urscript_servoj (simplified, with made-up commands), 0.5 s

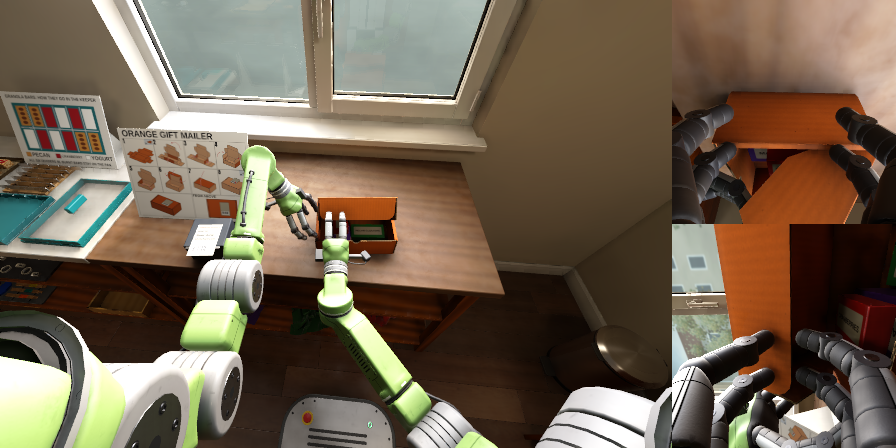R joints -42 -17 33 79 -76 -42 -85, 581 52 139, 100 9 3, 3 0 -100, 17, tips 18 -15 146, 18 18 147, -18 18 147, -18 -17 146. L joints 5 18 50 36 73 -130 -127, 611 136 81, 4 -43 -90, 100 9 0, 84, tips 18 50 146, 18 -50 147, -18 -51 146, -18 50 146. Torso joints 728. Base. Head 5 51. Camera 103 8 710, 63 6 -78, 9 -100 0
right: servoj([-0.7268, -0.2965, 0.5765, 1.3721, -1.3204, -0.7362, -1.4748])
right: rq_move(221)
right: set_thumb([0.018, -0.015, 0.146])
right: set_index([0.018, 0.018, 0.147])
right: set_middle([-0.018, 0.018, 0.147])
right: set_ring([-0.018, -0.017, 0.146])
left: servoj([0.0858, 0.3119, 0.8778, 0.6365, 1.2698, -2.2608, -2.2099])
left: rq_move(86)
left: set_thumb([0.018, 0.050, 0.146])
left: set_index([0.018, -0.050, 0.147])
left: set_middle([-0.018, -0.051, 0.146])
left: set_ring([-0.018, 0.050, 0.146])
set_torso([0.728])
set_base([0.000, 0.000, 0.0000])
set_head([0.0902, 0.8901])

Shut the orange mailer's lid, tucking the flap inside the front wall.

right: servoj([-0.7158, -0.4022, 0.8540, 1.3687, -0.6180, -0.9571, -1.9982])
right: rq_move(190)
right: set_thumb([0.018, -0.024, 0.146])
right: set_index([0.018, 0.025, 0.146])
right: set_middle([-0.018, 0.025, 0.146])
right: set_ring([-0.018, -0.033, 0.146])
left: servoj([0.0751, 0.3086, 0.8526, 0.6472, 1.2320, -2.2357, -2.2234])
left: rq_move(85)
left: set_middle([-0.018, -0.047, 0.147])
left: set_ring([-0.018, 0.049, 0.147])
set_torso([0.726])
set_base([0.000, 0.000, -0.0002])
set_head([0.0877, 0.8894])
